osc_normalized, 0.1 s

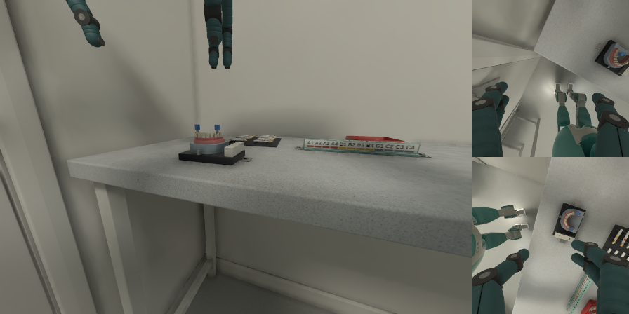R 445 -11 182, 0 0 -100, 100 -9 0, 66, tips 0 -42 146, 12 41 147, -12 41 147. L 452 231 192, 0 0 -100, 0 -100 0, 126, tips 0 75 145, 12 -74 147, -12 -74 147. Base. Camera 186 -10 82, 96 -10 -24, -11 -99 0

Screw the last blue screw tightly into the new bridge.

done
